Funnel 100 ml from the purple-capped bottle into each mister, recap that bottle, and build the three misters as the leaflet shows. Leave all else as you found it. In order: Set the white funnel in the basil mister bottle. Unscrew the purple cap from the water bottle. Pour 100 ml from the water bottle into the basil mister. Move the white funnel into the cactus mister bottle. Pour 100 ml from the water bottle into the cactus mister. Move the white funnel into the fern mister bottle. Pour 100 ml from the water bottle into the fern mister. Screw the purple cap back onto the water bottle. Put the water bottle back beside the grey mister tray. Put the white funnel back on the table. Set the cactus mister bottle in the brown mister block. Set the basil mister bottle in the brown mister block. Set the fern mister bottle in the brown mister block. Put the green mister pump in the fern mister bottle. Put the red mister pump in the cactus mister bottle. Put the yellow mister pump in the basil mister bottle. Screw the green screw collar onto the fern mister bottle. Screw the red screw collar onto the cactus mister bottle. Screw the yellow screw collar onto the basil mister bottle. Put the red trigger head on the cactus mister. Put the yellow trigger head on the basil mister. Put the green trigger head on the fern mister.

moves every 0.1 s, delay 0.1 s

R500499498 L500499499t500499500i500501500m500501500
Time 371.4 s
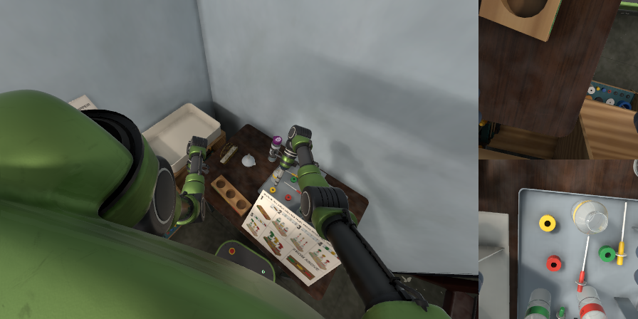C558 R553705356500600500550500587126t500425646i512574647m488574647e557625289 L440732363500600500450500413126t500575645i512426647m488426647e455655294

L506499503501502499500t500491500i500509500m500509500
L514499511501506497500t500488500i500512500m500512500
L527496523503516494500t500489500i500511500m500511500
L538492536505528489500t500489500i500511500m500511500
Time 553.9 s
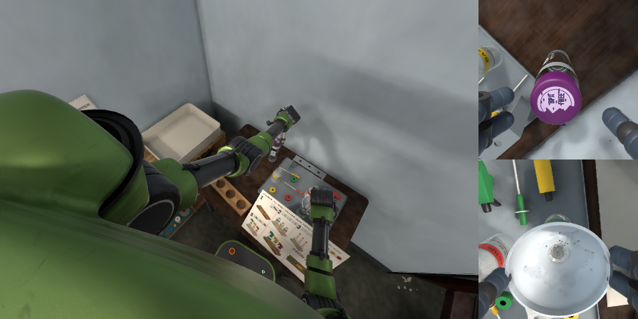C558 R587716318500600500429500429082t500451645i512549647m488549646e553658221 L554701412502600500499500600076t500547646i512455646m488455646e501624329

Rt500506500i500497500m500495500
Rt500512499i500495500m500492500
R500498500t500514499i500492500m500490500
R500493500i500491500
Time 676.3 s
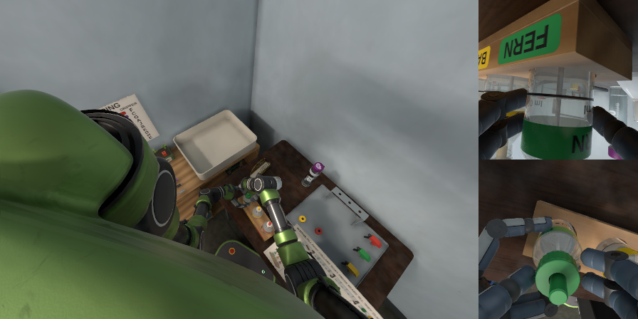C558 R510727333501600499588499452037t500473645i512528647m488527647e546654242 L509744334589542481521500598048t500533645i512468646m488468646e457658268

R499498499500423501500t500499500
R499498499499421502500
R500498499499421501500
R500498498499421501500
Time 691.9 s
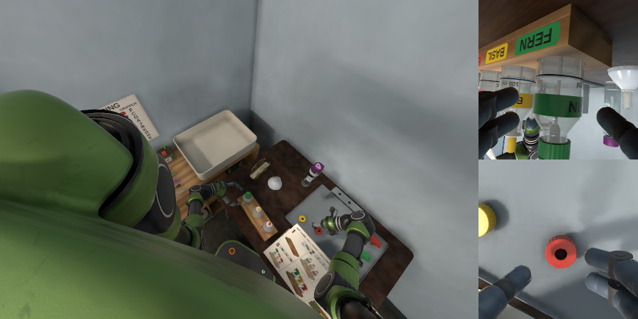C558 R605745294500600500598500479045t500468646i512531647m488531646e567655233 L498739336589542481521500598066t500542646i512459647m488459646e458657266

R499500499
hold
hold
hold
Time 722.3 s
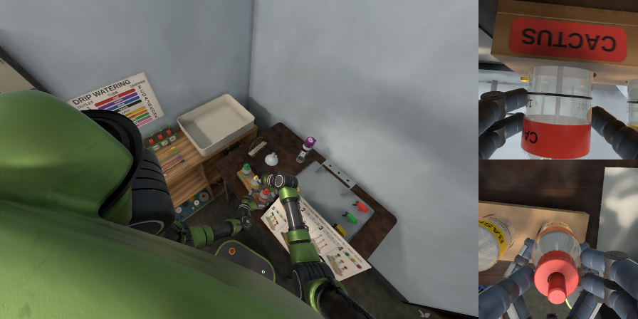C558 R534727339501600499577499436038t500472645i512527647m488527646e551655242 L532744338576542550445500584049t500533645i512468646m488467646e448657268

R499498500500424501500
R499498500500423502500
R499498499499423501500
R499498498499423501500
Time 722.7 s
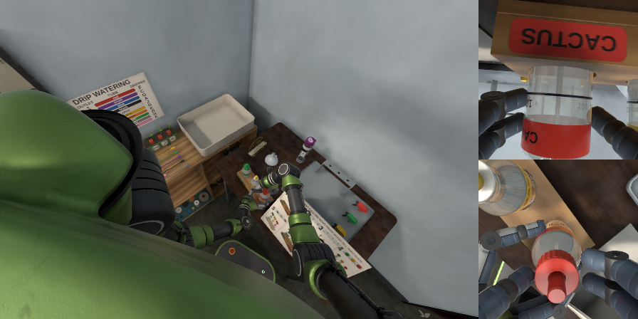C558 R534727339501600501597499522039t500472645i512528647m488528646e552648259 L532744338576542550445500584049t500533645i512468646m488467646e448657268

R499498498499423500500
R500498498498423500500
R500498497498427500500
R500498497498446500500
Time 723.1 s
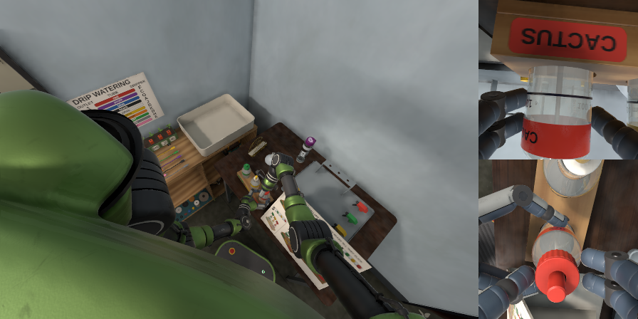C558 R534727339500600502558499582039t500472645i512528647m488528646e550642269 L532744338576542550445500584049t500533645i512468646m488467646e448657268

hold
R500498498499486499500
hold
hold
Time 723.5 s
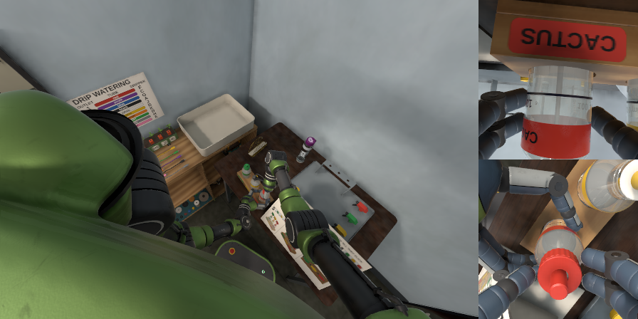C558 R534726338500600500524500597039t500472645i512528647m488528646e547637276 L533744338576542550445500584049t500533645i512468646m488467646e448657268

hold
hold
R501500499501477500500
R501500499501454500500
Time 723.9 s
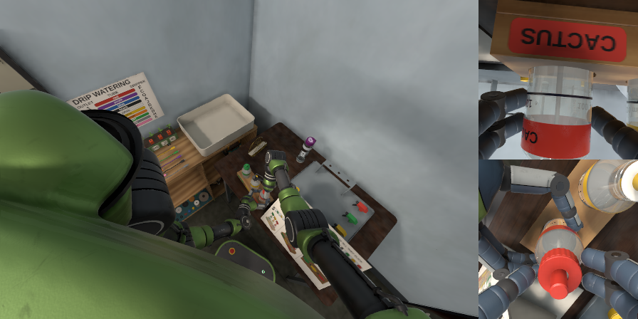C558 R534726338500600500519500598039t500472645i512528647m488528646e546637276 L533744338576542550445500584049t500533645i512468646m488467646e448657268

R501500499500435500500
R501499499500428499500
R500498499500425499500
R501498498500424498500
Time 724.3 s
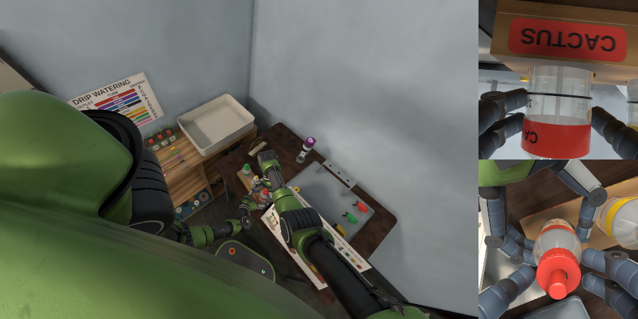C558 R534727339499600501458498591039t500472645i512528647m488528646e543637276 L533744338576542550445500584049t500533645i512468646m488467646e448657268

R501499498500424498500
R501499498500427498500t500503500i500496500m500496500
R501499498500438498500t500504500i500495500
R502499498500452498500m500496500
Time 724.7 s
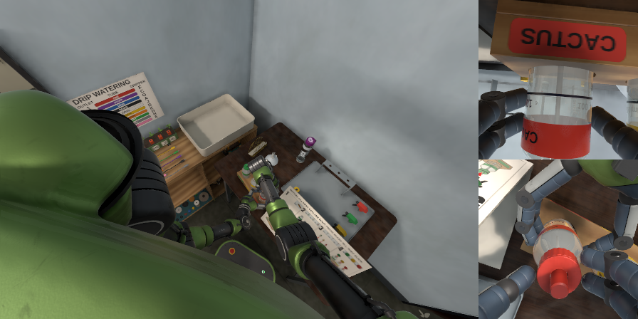C558 R534726339499600500406499533036t500473645i512526647m488526646e540643266 L533744338576542550445500584049t500533645i512468646m488467646e448657268

R501499498500471499500t500504500i500495500m500496500
R501499499500485499500t500504500i500498500m500496500
R501500499i500500499m500501501
R500500499501500500500t500504499i500495498m500497499
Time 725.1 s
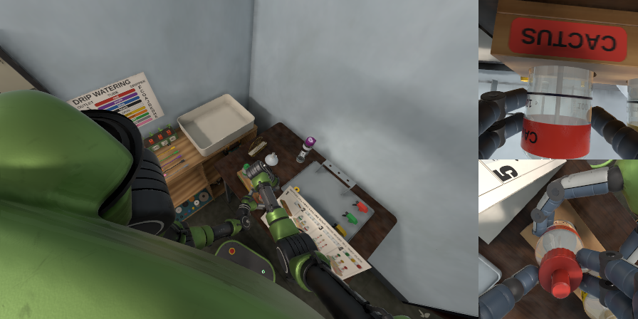C558 R535726339500600500400500500030t500477645i512524647m488523647e540647259 L533744338576542550445500584049t500533645i512468646m488467646e448657268

R500500498501509500500t500513495i500486496m500488496
R500500498500519500500t500522490i500478493m500480493
R500500498500536500500t500524489i500478492m500479492
R500500498500551500500t500524489i500478492m500479492
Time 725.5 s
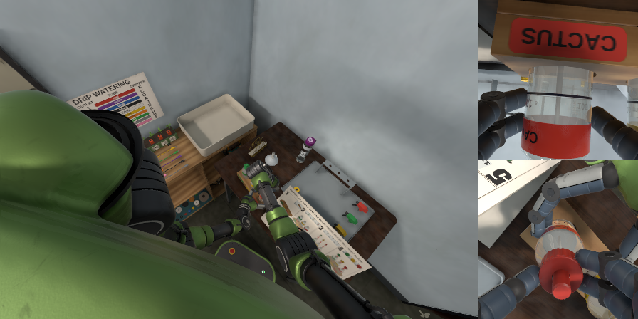C558 R535726339500600500401500511026t500479644i512522646m488522646e540647260 L533744338576542550445500584049t500533645i512468646m488467646e448657268

R500500498500562500500
R500499498500567500500m500480493
R500499498499569500500t500523490
R501499498499570500500
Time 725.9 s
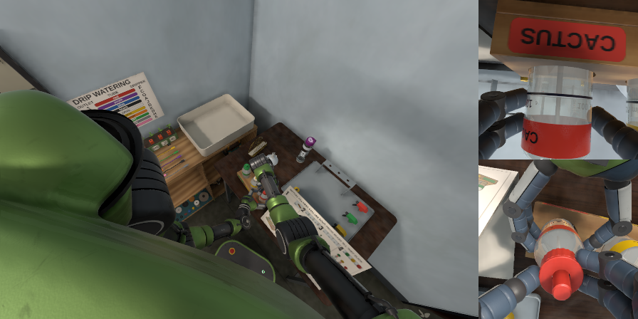C558 R534727339500600502428499569026t500479644i512522646m488521646e540641270 L533744338576542550445500584049t500533645i512468646m488467646e448657268

R500499498499570501500
R500499498499571501500
R500499499499571501500
R500499499499571501500
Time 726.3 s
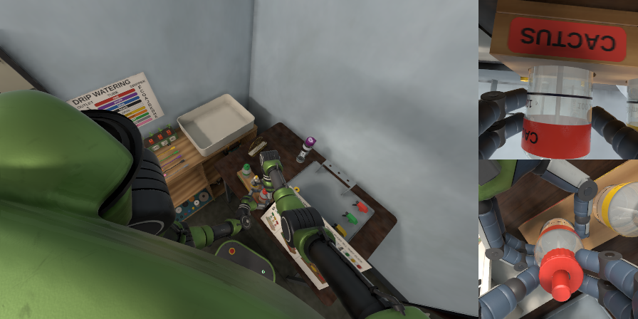C558 R534727338501600501495499600026t500479644i512522646m488521646e544636276 L533744338576542550445500584049t500533645i512468646m488467646e448657268

R500499499500571501500
R500499499500571501500
R500499499500571501500
R499499500500571501500
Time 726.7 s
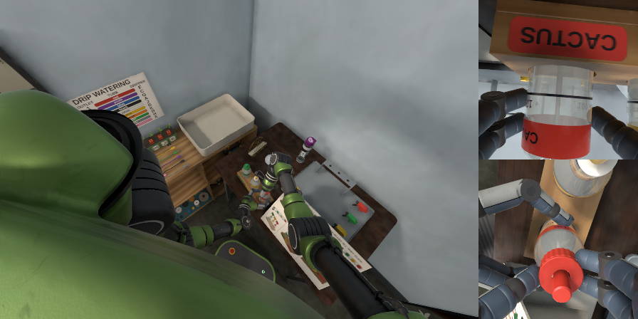C558 R534727338501600500573499569026t500479644i512522646m488521646e550643269 L533744338576542550445500584049t500533645i512468646m488467646e448657268

R500499500501571501500
R500500500501571501500
R500499500502568501500
R500499500502564501500
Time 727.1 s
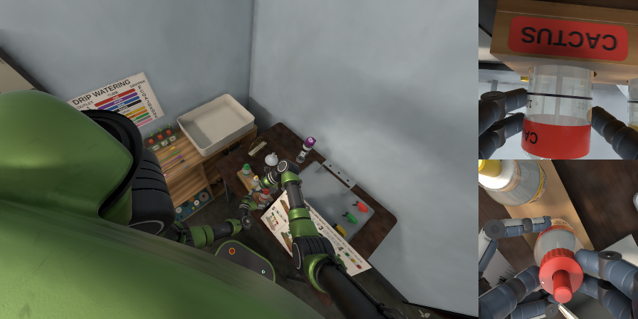C558 R534727339501600499600499500026t500479644i512522646m488521646e552650255 L533744338576542550446500584049t500533645i512468646m488467646e448657268

R500499500502555501500
R500499500502546501500
R501499500502540500500
R501499500502537500500
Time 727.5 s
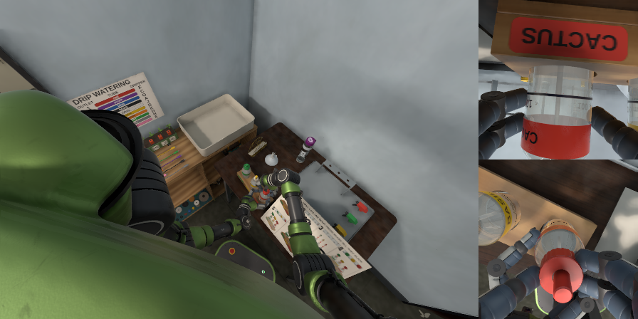C558 R534727339500600499588500452026t500479644i512522646m488521646e552653247 L533744338576542550445499584049t500533645i512468646m488467646e448657268

R501499500501536500500
R501499500501535500500
R501499500501535499500
R501499500501534499500
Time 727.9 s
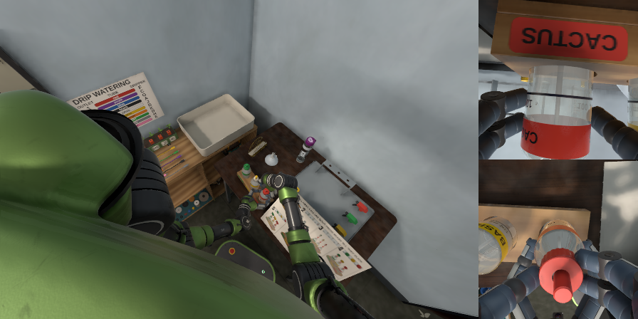C558 R534727339500600499559500419026t500479644i512522646m488521646e551655241 L533744338576542550446499584049t500533645i512468646m488467646e448657268

R500499499501528499500
R500499499501522500500
R500499499501514500500
hold
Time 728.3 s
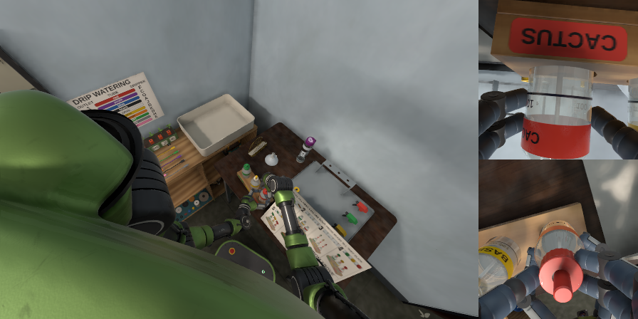C558 R534727339500600500537500407026t500479644i512522646m488521646e550655239 L533744338576542549446499584049t500533645i512468646m488467646e448657268

hold
hold
hold
R501499499
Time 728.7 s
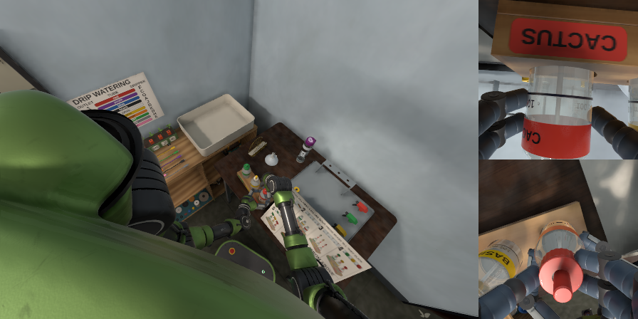C558 R534727339500600500534500406026t500479644i512522646m488521646e550655238 L533744338576542549446499584049t500534645i512468646m488467646e448657268

hold
Rt500519492i500482494m500483494 Lt500477494i500517496m500519496
Rt500507498i500493498m500493498 Lt500491498i500507499m500507499
Rt500499500i500501500m500501500 Lt500501500i500499500m500499500
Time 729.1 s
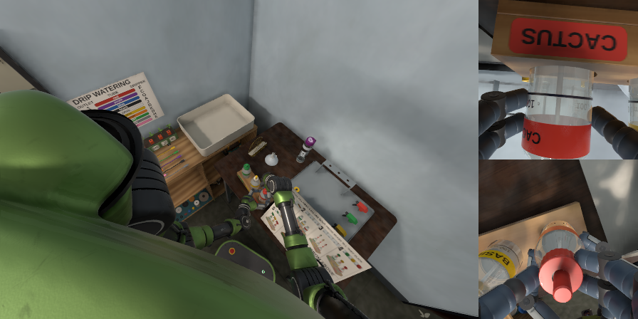C558 R534727339500600500534500406026t500478644i512522646m488521646e550655238 L533744338576542549446499584049t500534645i512468646m488467646e448657268

Rt500499500i500502500m500502500 Lt500502500i500498500m500498500
Rt500498500i500504500m500503500 Lt500503500i500497500m500497500
Rt500497500i500504500m500504500 Lt500504500i500496500m500496500
Rt500494500i500506500m500506500 Lt500506500i500493500m500494500
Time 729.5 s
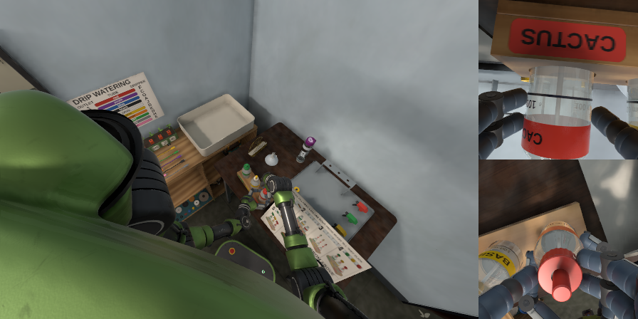C558 R534727339500600500533500406033t500475644i512525646m488524646e550655238 L533744338576542550445500584056t500537645i512465646m488464646e448657268

Rt500494500
Rt500496501
hold
Li500499501m500500501
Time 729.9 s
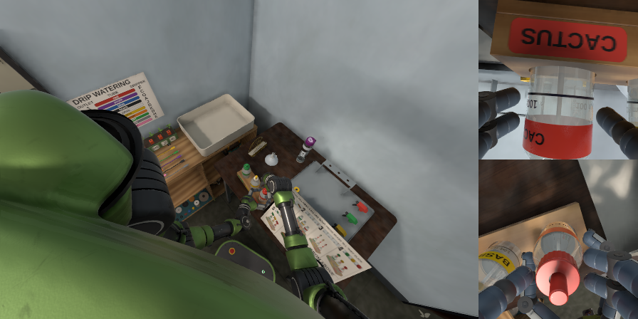C558 R534727339500600500533500406043t500469645i512530646m488529646e550655238 L533744338576542550445500584065t500542645i512460646m488459646e448657268

Lm500500501
hold
hold
hold
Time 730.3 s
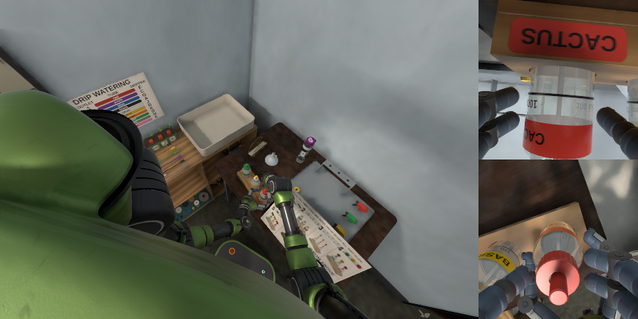C558 R534727339500600500533500406044t500469645i512530646m488529646e550655238 L533744338576542550445500584066t500542645i512459647m488459647e448657268

hold
R499500499
hold
hold
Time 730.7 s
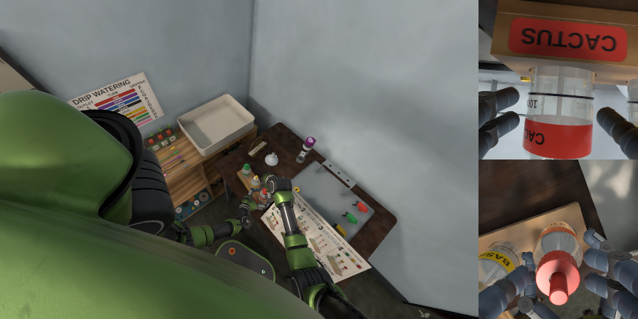C558 R534727339500600500533500406044t500469645i512530646m488529646e550655238 L533744338576542550445500584066t500542645i512459647m488459647e448657268

hold
hold
hold
hold
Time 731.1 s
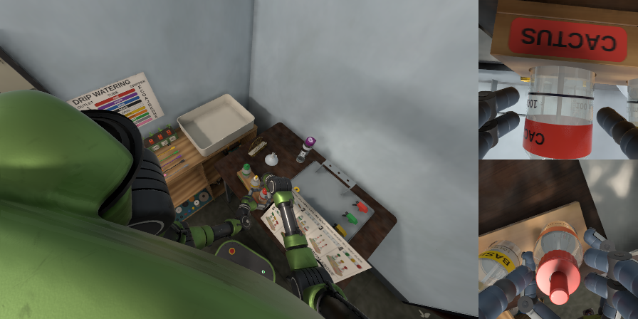C558 R534727339500600500533500406044t500469645i512530646m488529646e550655238 L533744338576542550445500584066t500542645i512459647m488459647e448657268

hold
hold
hold
hold
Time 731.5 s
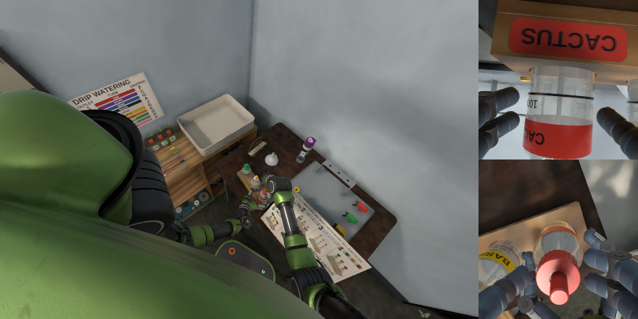C558 R534727339500600500533500406044t500469645i512530646m488529646e550655238 L533744338576542550445500584066t500542645i512459647m488459647e448657268

hold
hold
hold
hold
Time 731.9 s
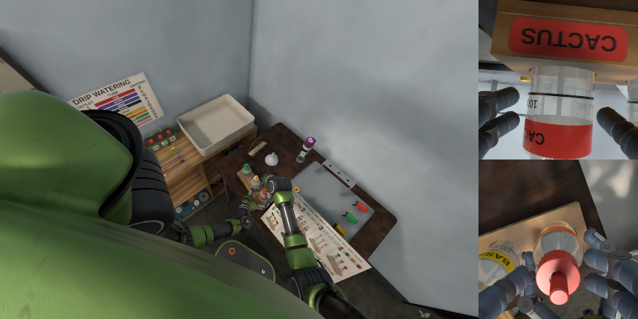C558 R534727339500600500533500406044t500469645i512530646m488529646e550655238 L533744338576542550445500584066t500542645i512459647m488459647e448657268

hold
hold
hold
hold
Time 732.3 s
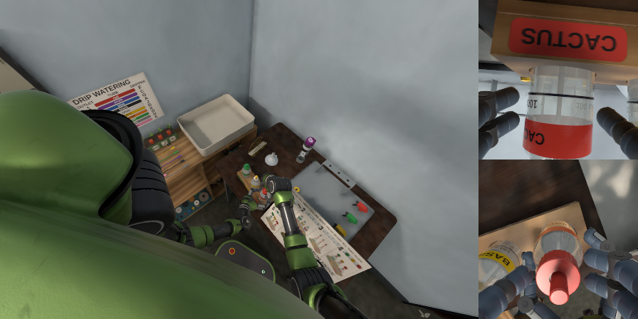C558 R534727339500600500533500406044t500469645i512530646m488529646e550655238 L533744338576542550445500584066t500542645i512459647m488459647e448657268

hold
R500493499 L496497496
R500486499 L490493492
R500473499500499500500 L480489486
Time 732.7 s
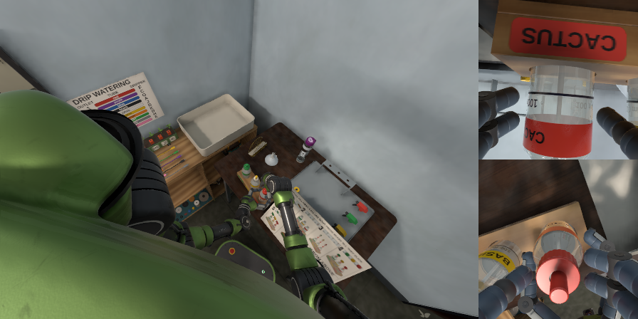C558 R534726339500600500533500406044t500469645i512530646m488529646e550655238 L532743337576542550445500584066t500542645i512459647m488459647e446657267

R499465499500497500500 L473484482
R499462499500488500500 L470478480
R499466499500478500500 L472472481501501501500
R500475499500475500500 L481458486502502502500
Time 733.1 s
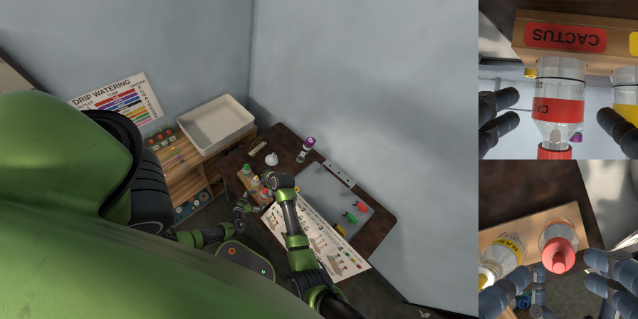C558 R534716339500600500539500408044t500469645i512530646m488529646e550656237 L524739333576543550445500584066t500542645i512459647m488459647e438655263

R500483500500478500500 L491443493503502502500
R501490500500486500500 L501433499501501500500
L506431503500499498500
R500498498 L507443503499499498500
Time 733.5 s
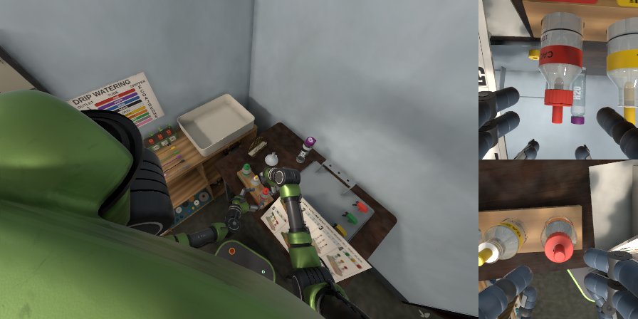C558 R534711339500600500558500419044t500469645i512530646m488529646e551655239 L521722331576543549447497585066t500542645i512459647m488459647e425651257

L506459502499499498500
L504477501
L502488500
hold
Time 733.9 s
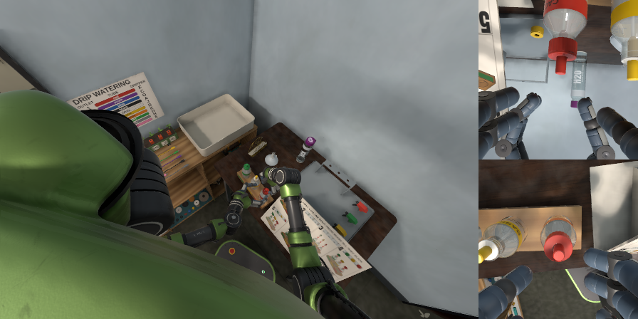C558 R534711339500600500559500419044t500469645i512530646m488529646e551655239 L523709332576543549446499584066t500542645i512459647m488459647e420649255

hold
hold
hold
hold
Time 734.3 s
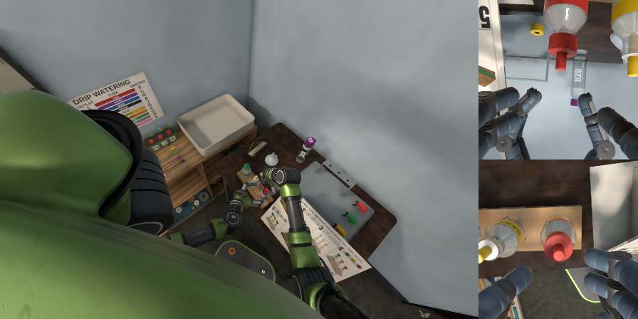C558 R534711339500600500559500419044t500469645i512530646m488529646e551655239 L523709332576542549446500584066t500542645i512459647m488459647e420648255

B503500500
B512500500
B525501500
B537501500
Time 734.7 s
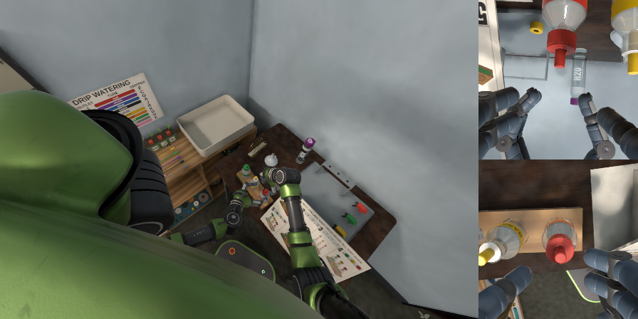C558 R535710340500600501559500419044t500469645i512530646m488529646e552655240 L524708333576542550446499584066t500542645i512459647m488459647e421649256

B545500500
B548500500
B544500500
B533500500
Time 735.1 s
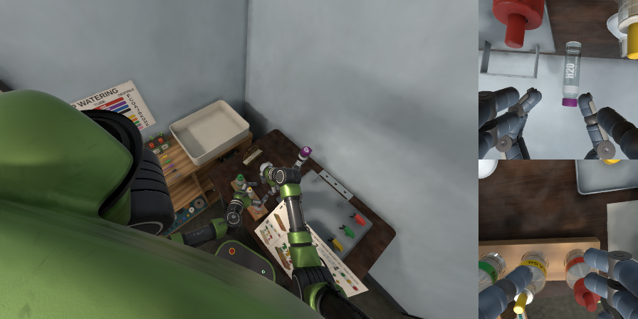C558 R533711338500600500559500419044t500469645i512530646m488529646e550655237 L523709331576543549446500584066t500542645i512459647m488459647e419648253

B519500500
hold
hold
hold
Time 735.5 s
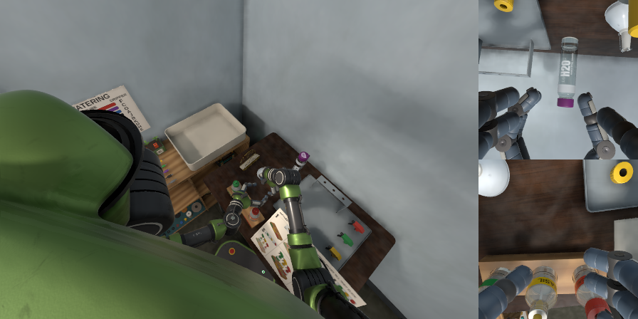C558 R533711338500600500559500419044t500469645i512530646m488529646e550655236 L522709330576542549446500584066t500542645i512459647m488459647e419648254

hold
hold
hold
hold
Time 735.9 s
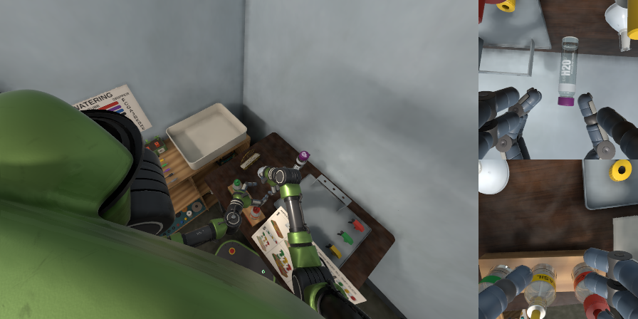C558 R534711339500600500559500419044t500469645i512530646m488529646e551655239 L523709332576542549446500584066t500542645i512459647m488459647e420648255

hold
hold
hold
hold
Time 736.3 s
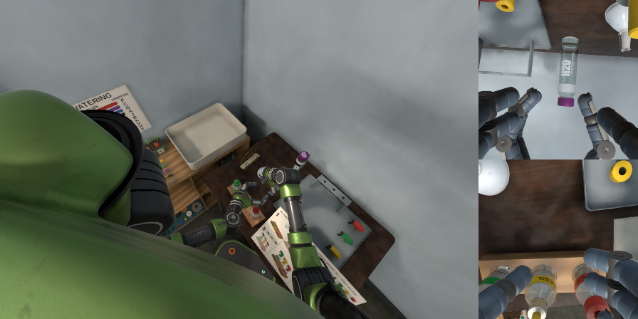C558 R534711339500600500559500419044t500469645i512530646m488529646e551655239 L523708332576542549446500584066t500542645i512459647m488459647e420648255

hold
hold
hold
hold
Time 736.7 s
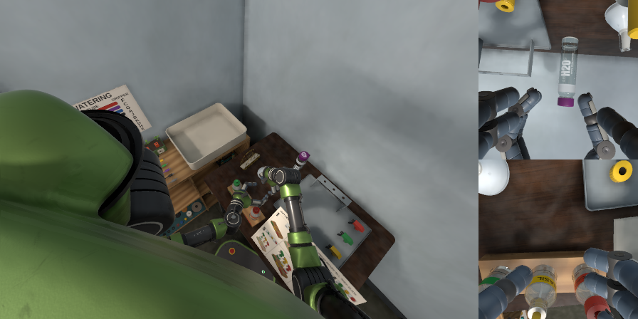C558 R534711339500600500559500419044t500469645i512530646m488529646e551655239 L523709332576542549446500584066t500542645i512459647m488459647e420648255

hold
hold
hold
hold
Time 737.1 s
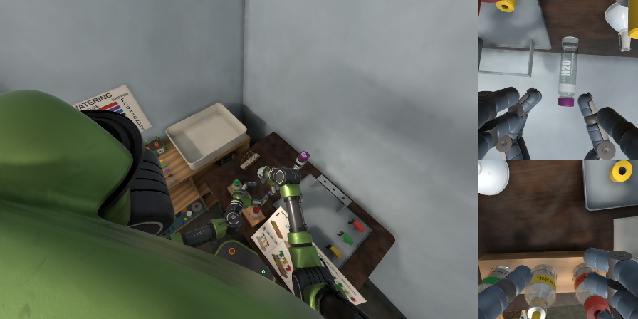C558 R534711339500600500559500419044t500469645i512530646m488529646e551655239 L523709332576542549446500584066t500542645i512459647m488459647e420648255

hold
hold
hold
hold
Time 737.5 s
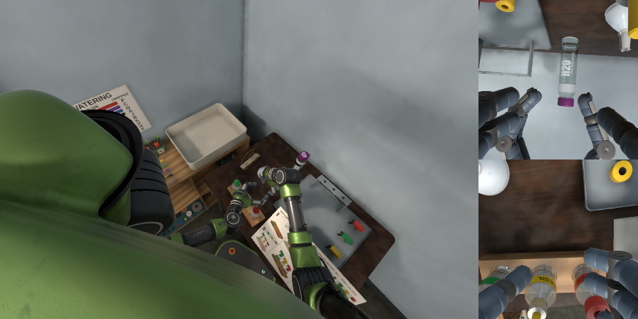C558 R534711339500600500559500419044t500469645i512530646m488529646e551655239 L523709332576542549446500584066t500542645i512459647m488459647e420648255

hold
hold
R509507497500499500500t500499500i500501500m500502500
R522515495499497499500
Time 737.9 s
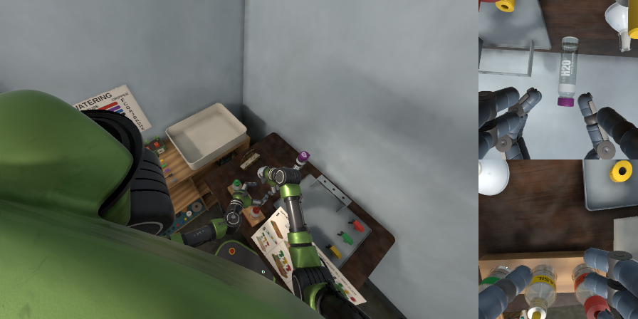C558 R534711339500600500559500419044t500469645i512530646m488529646e551655239 L523709332576542549446500584066t500542645i512459647m488459647e420648255

R543527492498493498500
R560535489497490498500
R572542484498488499500
R575547479499487500500
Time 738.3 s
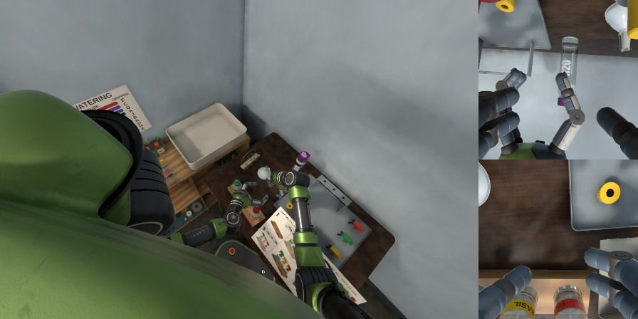C558 R547719337502600498565497424046t500468645i512531646m488531646e553655239 L523709332576542549446500584066t500542645i512459647m488459647e420648255

R568554475501489501500
R555558475503491502500
R536554480
R520544487502497501500
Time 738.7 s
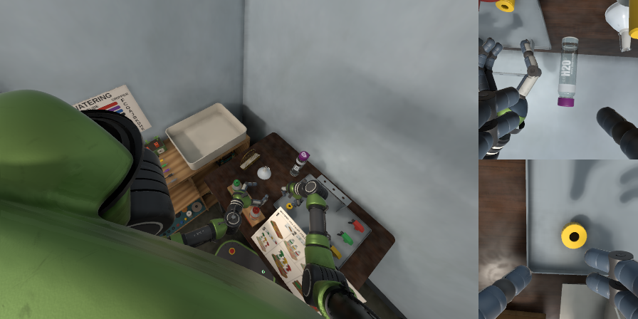C558 R568736330500600498574499432046t500468645i512531646m488531646e558655239 L523709332576542549446500584066t500542645i512459647m488459647e420648255

R509528494
R503515497
hold
hold
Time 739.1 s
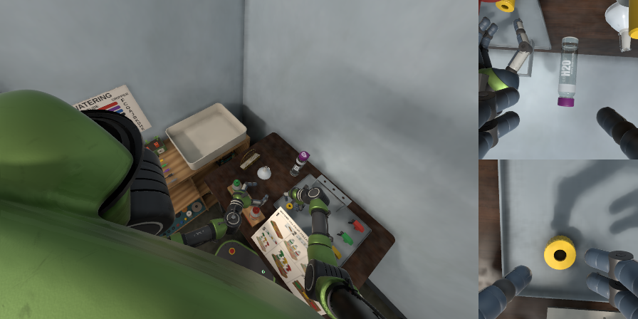C558 R571746328499600500575500434046t500468645i512531646m488531646e560654242 L523709332576542549446500584066t500542645i512459647m488459647e420648255

hold
hold
hold
hold
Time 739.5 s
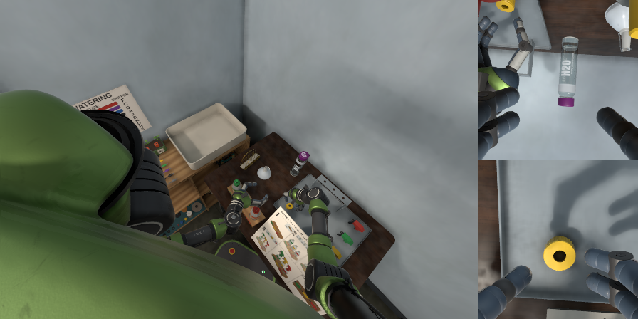C558 R571746328500600500575500434046t500468645i512531646m488531646e560654242 L523709332576542549446500584066t500542645i512459647m488459647e420648255

hold
hold
R500505499
R499512499
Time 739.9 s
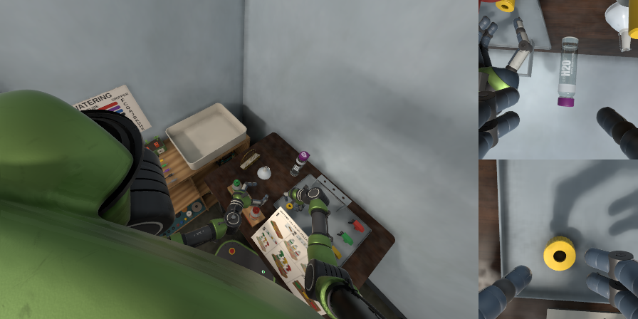C558 R571746328500600500575500434046t500468645i512531646m488531646e560654242 L523709332576542549446500584066t500542645i512459647m488459647e420648255

R499522499
R499529499
R499527499
R500519499
